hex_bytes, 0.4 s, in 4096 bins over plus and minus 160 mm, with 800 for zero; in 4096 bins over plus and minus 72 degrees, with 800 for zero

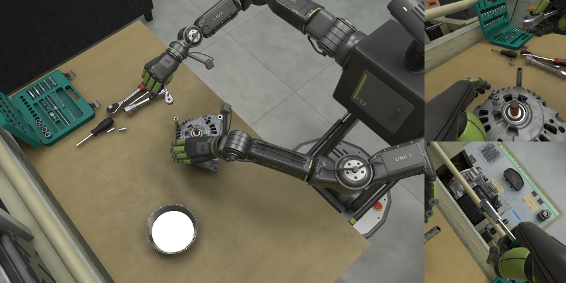R -200 1036 717, -54 73 -42, -30 -63 -72, 0, tips 25 61 112, 20 42 62, 5 40 64, -9 38 59, -20 32 53. L -55 1113 592, -5 88 47, 99 -1 12, 96, tips 15 28 114, 21 -121 115, 4 -122 116, -13 -122 112, -28 -118 91. Camera 1968, -1 88 47, 100 1 0

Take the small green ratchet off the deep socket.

7F28467B0800800800FFF8008008008008008008008008008008008008008008008028087DF800800800000800800800800800800800800800800800800800800800
